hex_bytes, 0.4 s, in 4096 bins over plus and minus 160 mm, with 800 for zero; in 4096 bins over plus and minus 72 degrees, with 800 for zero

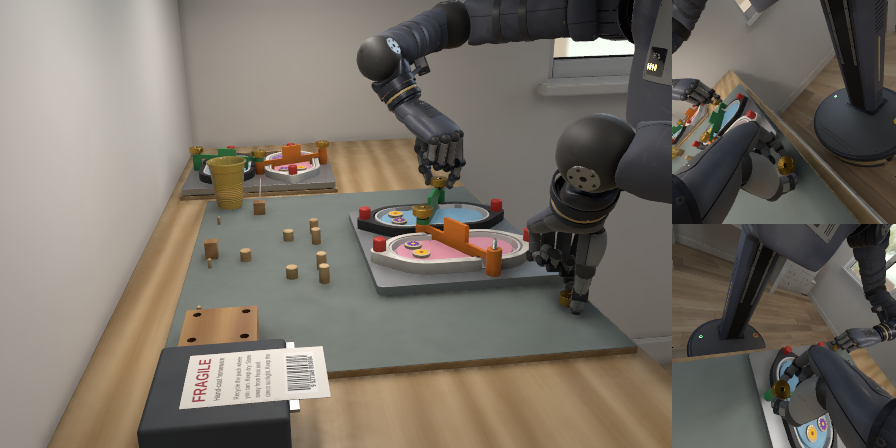R 164 284 1018, 3 100 4, 77 0 -64, 12, tips 15 28 124, 15 65 125, 6 45 62, -10 43 56, -22 41 51. L 272 336 679, 0 100 0, -16 0 -99, 14, tips 15 -28 125, 16 -68 125, 6 -44 74, -10 -41 66, -21 -40 59. Base. Camera 360, -1 33 94, 100 3 0

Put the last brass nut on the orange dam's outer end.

800800800800800800FFF800800800800800800800800800800800800800800800800800800800800800FFF8067AE7E480684E7E58018007E58008007E78058007EE800800800
